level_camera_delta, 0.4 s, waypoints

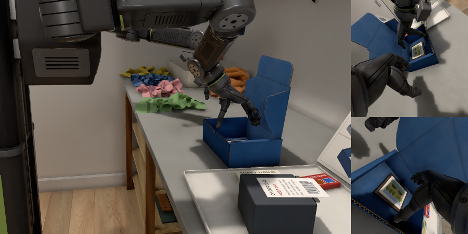R 184 307 980, 7 96 -26, 97 -1 24, 81, tips 12 -14 102, 17 94 101, 3 95 103, -10 96 99, -24 93 82. L 137 274 1148, 0 100 0, -60 0 80, 61, tips 13 -3 104, 18 -76 105, 3 -76 105, -11 -76 102, -23 -78 91. Base. Camera 390, 1 28 96, 100 -3 0

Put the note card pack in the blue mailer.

R475471412499499501500t500500500i500500500m500500500r500499500l501499500 L500499500500500500499t500500500i501500500m500499500r500500500l500500500 B500500500
